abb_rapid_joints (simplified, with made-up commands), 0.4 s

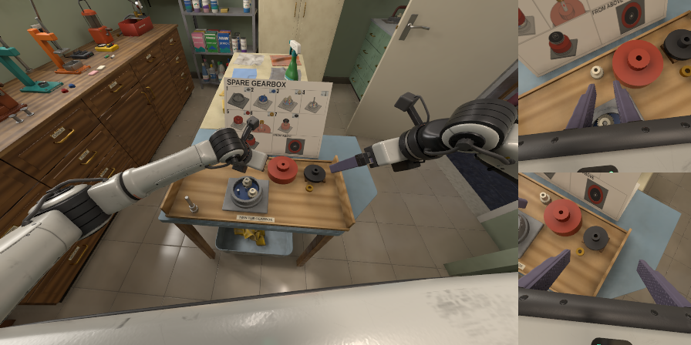R joints 20 73 -18 130 -116 77 33, 450 -317 188, 49 10 -87, 20 -98 0, 128. L joints 58 17 -73 94 -143 73 43, 551 -34 99, 49 -27 -83, -49 -87 0, 33. Torso joints 391. Base. Head -5 52. Camera 145 -7 572, 61 -6 -79, -9 -100 0
T_ROB_R: MoveAbsJ [19.8,73.0,-17.5,130.1,-116.3,77.1,32.7], v10, fine, tool0;
T_ROB_R: g_MoveTo 128.0;
T_ROB_L: MoveAbsJ [58.0,16.8,-72.8,94.5,-143.2,72.7,43.0], v10, fine, tool0;
T_ROB_L: g_MoveTo 33.4;
Set_torso [390.8];
Set_base [0.0,0.0,0.0];
Set_head [-5.3,52.2];

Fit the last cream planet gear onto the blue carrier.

T_ROB_R: MoveAbsJ [19.7,73.0,-17.5,130.1,-116.3,77.1,32.7], v10, fine, tool0;
T_ROB_L: MoveAbsJ [60.5,8.5,-72.2,74.4,-142.0,65.0,37.0], v300, fine, tool0;
T_ROB_L: g_MoveTo 41.7;
Set_base [-0.1,0.0,0.0];
